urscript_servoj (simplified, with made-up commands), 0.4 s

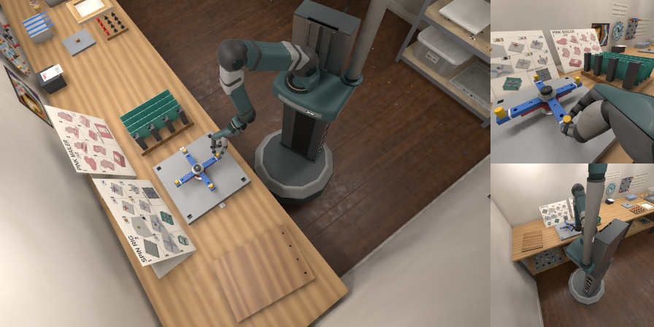R joints 29 51 140 -63 59, 464 -184 890, 65 23 -73, 30 -95 -4, 3, tips 15 34 124, 16 58 125, 7 45 63. Torso joints 722. Base. Camera 844 347 2100, -31 -30 -90, -57 82 -8
servoj([0.5100, 0.8874, 2.4375, -1.1045, 1.0369])
rq_move(248)
set_thumb([0.015, 0.034, 0.124])
set_index([0.016, 0.058, 0.125])
set_middle([0.007, 0.045, 0.063])
set_torso([0.722])
set_base([0.000, 0.000, 0.0000])

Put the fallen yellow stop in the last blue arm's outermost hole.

servoj([0.5120, 0.8754, 2.4519, -1.1040, 1.0344])
rq_move(255)
set_thumb([0.016, 0.036, 0.123])
set_index([0.016, 0.056, 0.124])
set_base([0.000, 0.000, -0.0002])
